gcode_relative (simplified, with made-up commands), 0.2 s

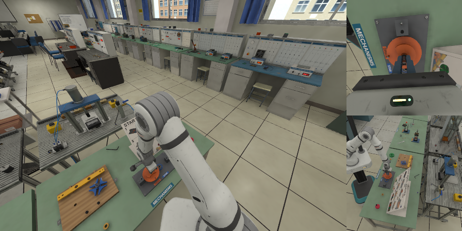R 325 353 75, 0 1 -100, 63 78 1, 11. Base. Camera 7 161 835, 75 10 -65, 13 -99 0

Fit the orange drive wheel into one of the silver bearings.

G91 G1 X0.3 Y0.2 Z-8.7 A0.0 B0.0 C0.0 S0.0
